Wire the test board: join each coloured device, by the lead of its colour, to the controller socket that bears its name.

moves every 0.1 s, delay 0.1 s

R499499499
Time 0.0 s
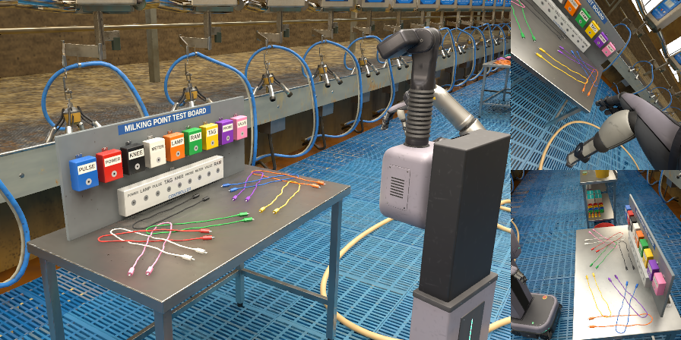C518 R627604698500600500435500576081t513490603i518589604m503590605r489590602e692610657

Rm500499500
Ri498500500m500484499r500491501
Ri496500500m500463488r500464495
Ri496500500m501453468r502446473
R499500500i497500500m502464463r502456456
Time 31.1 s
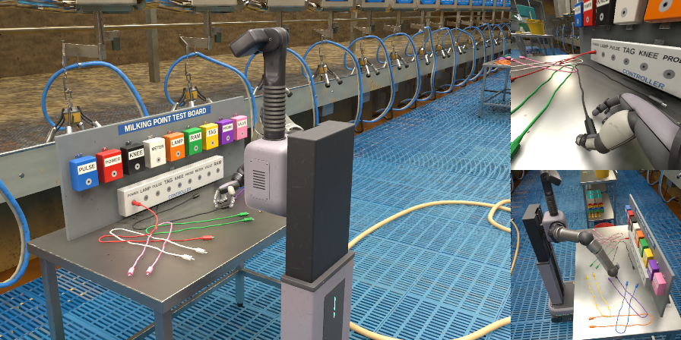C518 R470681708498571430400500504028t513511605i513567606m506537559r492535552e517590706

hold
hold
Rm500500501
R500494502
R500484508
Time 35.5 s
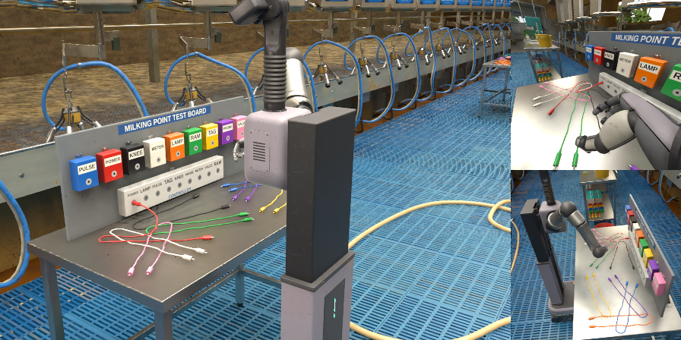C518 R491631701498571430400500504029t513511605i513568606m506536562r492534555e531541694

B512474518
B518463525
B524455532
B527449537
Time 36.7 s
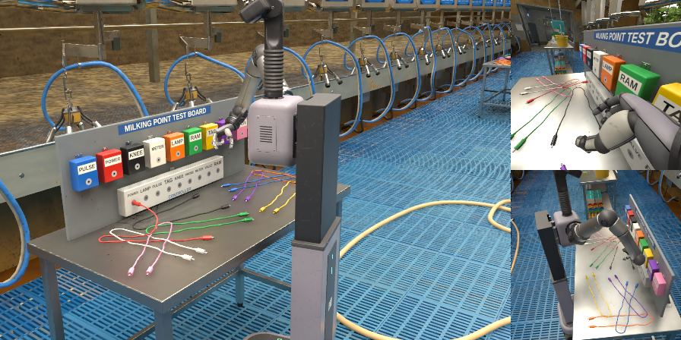C518 R468632747516571431402501478029t513511605i513568606m506536562r492534555e508541751

hold
hold
hold
hold
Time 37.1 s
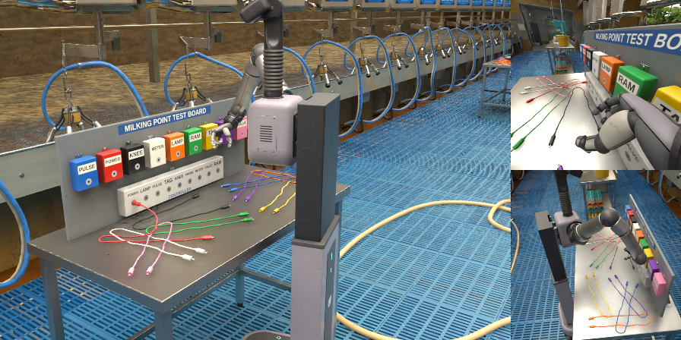C518 R468631746516571432402500478029t513511605i513568606m506536562r492534555e508541751

hold
hold
hold
R497500497500507500500
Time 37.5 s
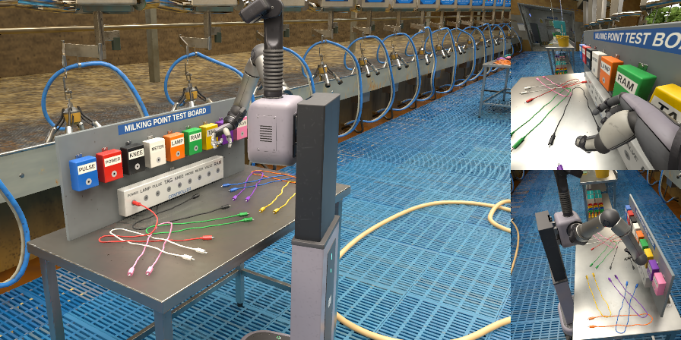C518 R468631747516571431402500478029t513511605i513568606m506536562r492534555e508541751

R492503495500514500500
R486509493500524500500
R481517491501531501500e522503508
R477531491501536501500e529518520
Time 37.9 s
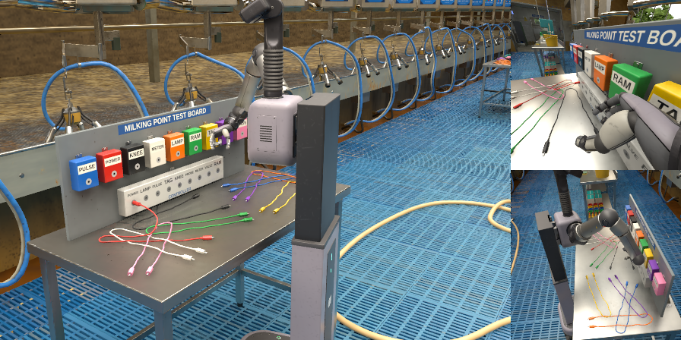C518 R464634746502571430400500498029t513511605i513568606m506536562r492534555e512541752

R475543492501536501500e538539532
R476554494500533500500e540561539
R477559495500528499500e536576537
R480557495500523499500e522576527
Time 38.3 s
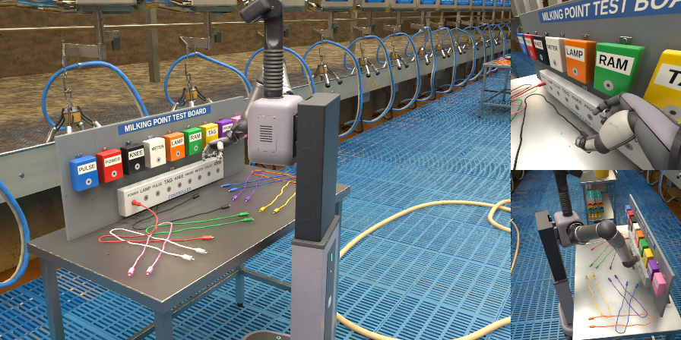C518 R454649744471571436408499540029t513511605i513568606m506536562r492534555e525559764

R484551495501518499500
R487544496501515499500
R490536496501512499500
R493528496501508500500
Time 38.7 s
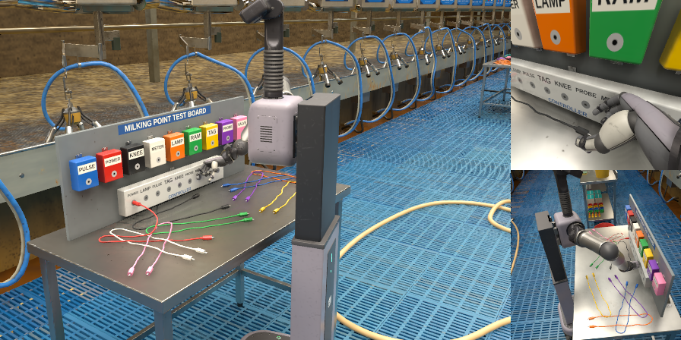C518 R448667742459572443419500558028t513511605i513567606m506536562r492534555e522577768

R495516497i499501500
R497507499500502500500
hold
Ri500503499
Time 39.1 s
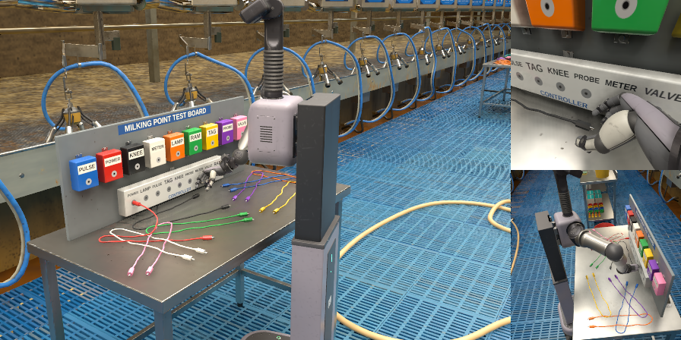C518 R446673741456572446422500563028t513511605i513566606m506536562r492534555e517580768

R499499500
R498500500t500506500i500495500
R497502499497502500500t500510500
R495505498495505500500t500505499
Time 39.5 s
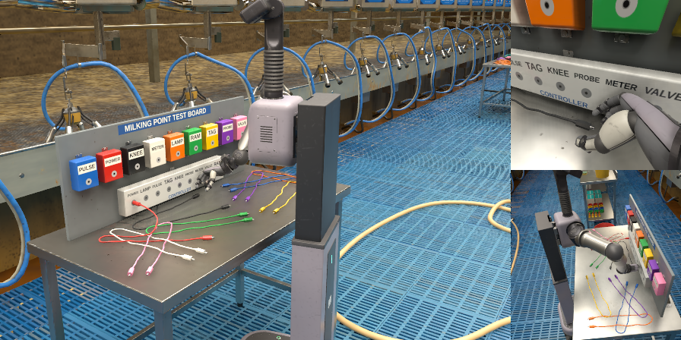C518 R446673741456572446423500563024t513513605i513563605m506536562r492534555e517580768

R495507496494506501500t500505500i500495500
R496507496494507501500t500503499i500496499
R496507496493507501500t500512498i501488497m500500498r500500499
R496508496494506501500t502521494i503480494m500500497r500500497
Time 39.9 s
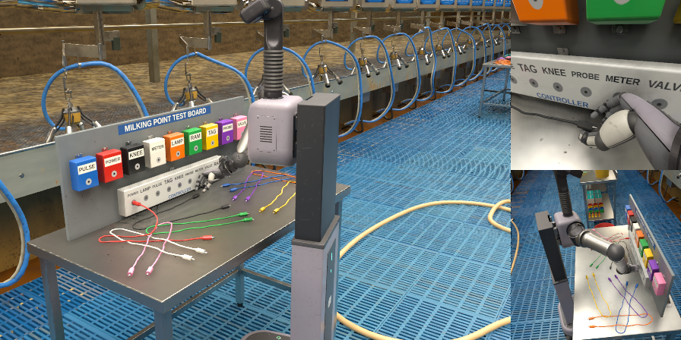C518 R444676740451567445428504569014t513520604i513557605m506536562r492534555e514583768

R495509498t500498501i500502501m500500499r500499500
R495510499t499493502m500500502r500500501
R495509499i498512503m500500502r500500502
R496508500i498507501
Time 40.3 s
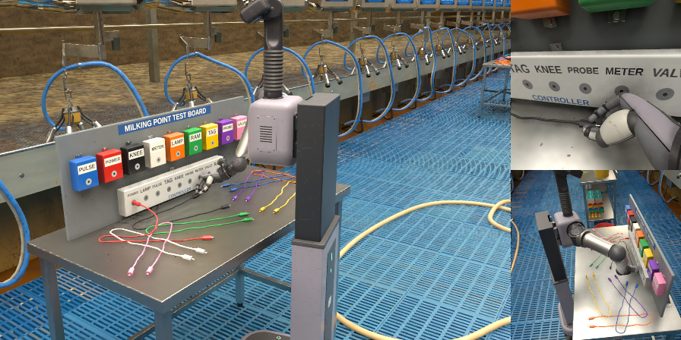C518 R443679739448564444431507572008t513524604i514553605m506536562r492534555e511586768

R495506500i498506501
R495507501499500499500t500499500i498507501
Ri498508501
Ri498507500
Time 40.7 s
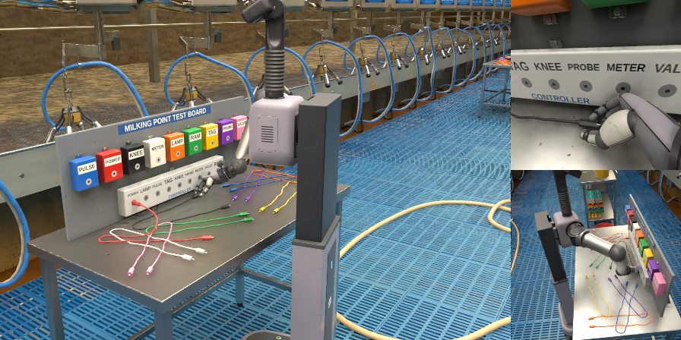C518 R443681739447564444431506572011t513522605i513555605m506536562r492534555e509588767

Ri499508500
hold
Ri499509500
Rt500506500i500499501
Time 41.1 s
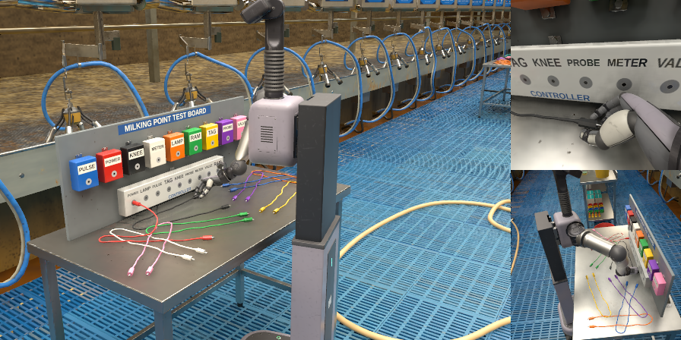C518 R443681739447564444431506572012t513521605i513555605m506536562r492534555e509588767

Ri500497501
Ri500496500
Rt500505500i501495500
Rt501507498i501494498
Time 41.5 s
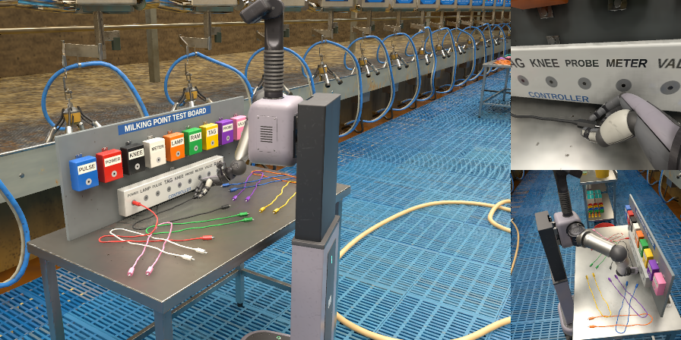C518 R442681740447564444431507572005t513525605i513550605m506536562r492534555e509588767

Rt502516494i503486494m500500498r500500498
Rt503525489i504478489m500500497
Rt503525489i504478489r500500497
R498499499t503525489m500500497
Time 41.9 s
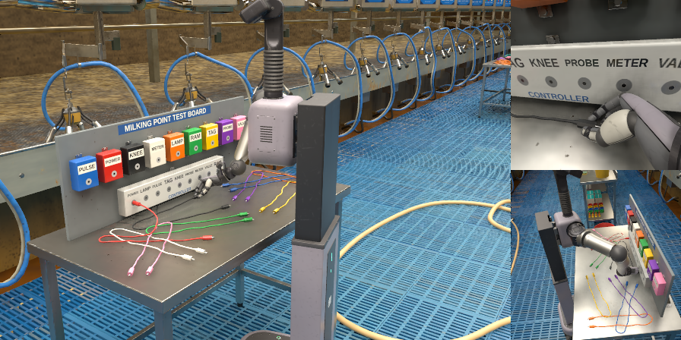C518 R442681740448564444431507572003t513527604i514548605m506536560r492534554e509588767

Rm500500497r500500498
Rr500500498
Rm500500497r500500498
R499498499
R501495498m500500497r500500498
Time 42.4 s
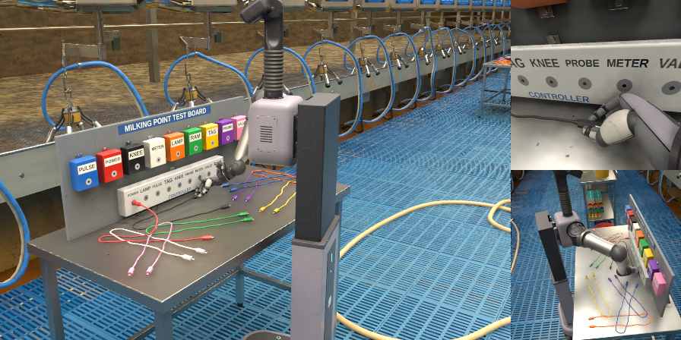C518 R442681740448564444431507572002t513528604i513549605m506536556r492534551e509588767

R502490497
R504485496
R504480496m500501499r500501498
R502477497
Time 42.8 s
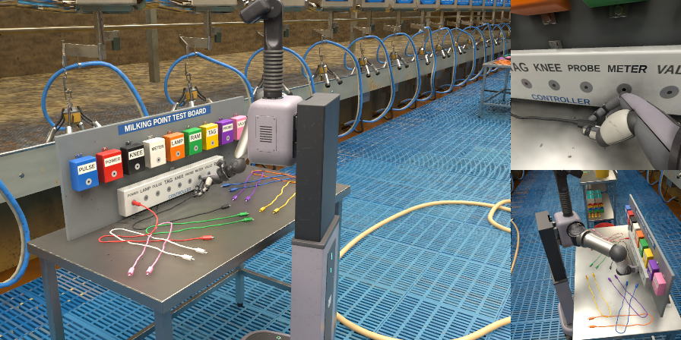C518 R443677739448564444431507572002t513528604i513549605m506537553r492534549e513585768

R501479498
R500487499
R500494499r500501499
hold
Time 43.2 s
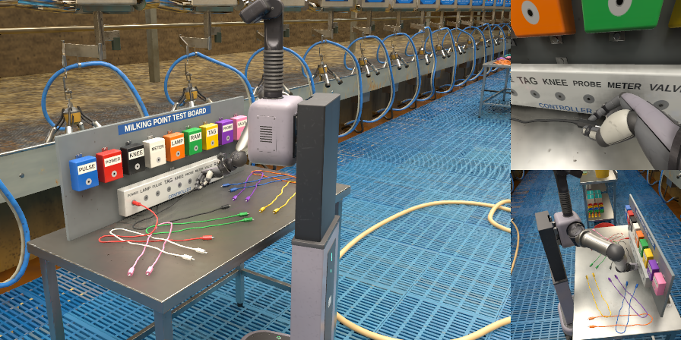C518 R443671739448564444431507572003t513528604i513549605m506537553r492535547e516581768

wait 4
R499499499
hold
hold
hold
R503500489501496500500
R508500478502492500500
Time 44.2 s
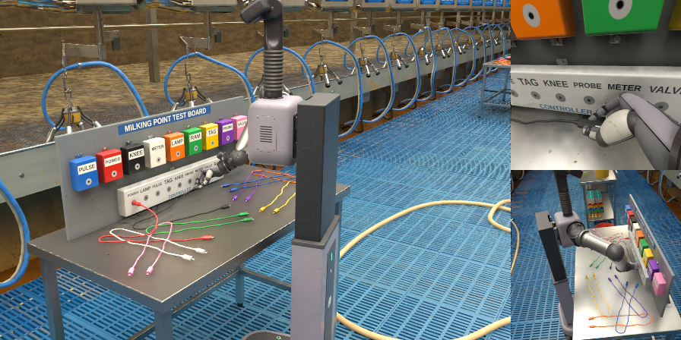C518 R443671737449564443429507570003t513528604i513549605m506537553r492536546e516581768

R514500462502487500500
R518500451503484500500
R521501441503480500500
R523502436504478500500
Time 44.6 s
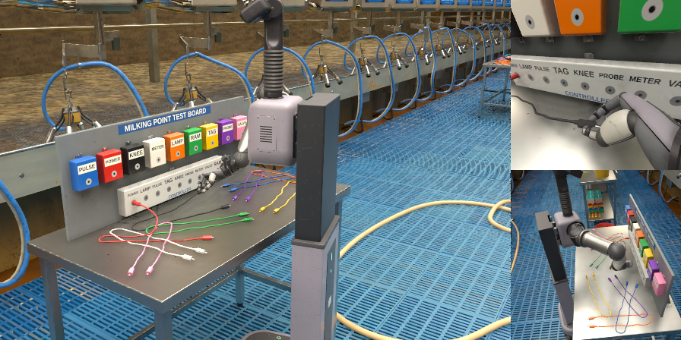C518 R449672722460566437418504557003t513528604i513549605m506537553r492536546e512581768

R523505434504477501500
R523508435504478501500
R521513440503479501500
R519516448503482501500
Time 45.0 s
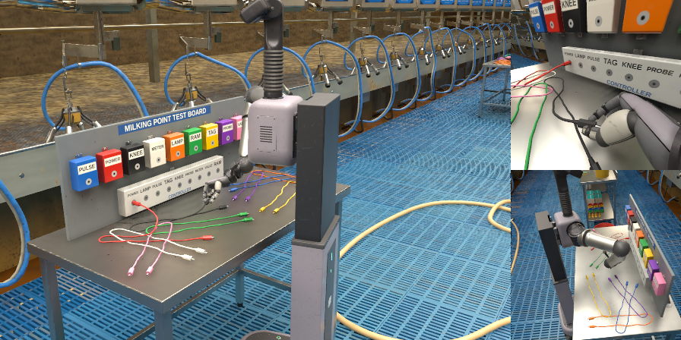C518 R458675699477569432406501533003t513528604i513549605m506537553r492536546e499586764

R513519464502486501500
R507518480501491501500
R503513491501495500500
hold
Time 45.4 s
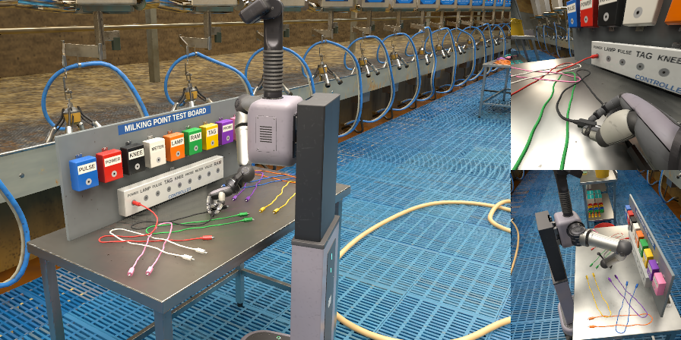C518 R462681689486571431402500520003t513528604i513549605m506537553r492536546e491593760

hold
hold
Rt501518493i503482492
Rt500506498i501494498
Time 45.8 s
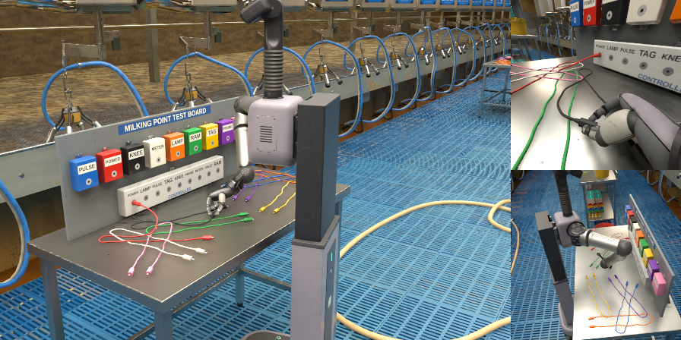C518 R462681689487571431402500519002t514528604i517549605m506537553r492536546e491593760

Rt500499500i499501500
R499500500t500498500i497502500
Rt500497500i499503500
Rt500496500i499503500
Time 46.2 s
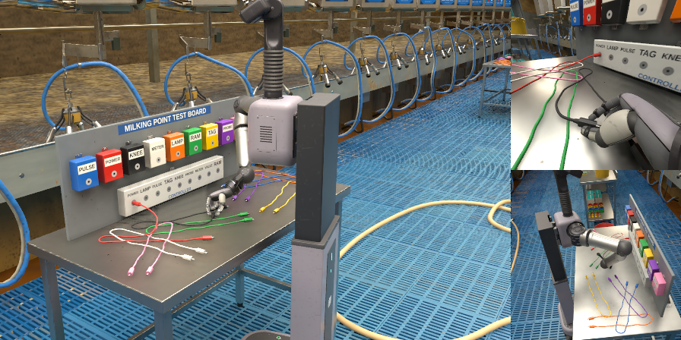C518 R462681689487571431402500519007t514526604i514552605m506537553r492536546e491593760

Rt499487500i498512500m500499504r500499504
Rt498482500i498515500m500500505r500499505
Rt499488500i499516499m500500505r500500505
Rt499494500i499512499m499500505r500499505
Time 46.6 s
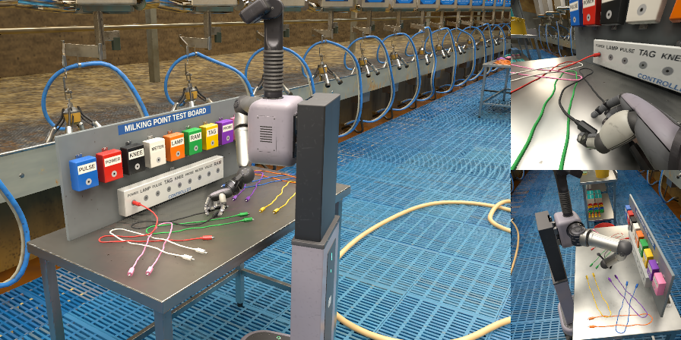C518 R462681689487571431402500519028t513511604i513565605m506537557r492535551e491593760

Rt499498500i499508499m499500504r500499504
Ri500501500m500500503
Ri500498501m500500502
Ri500497501r500500501
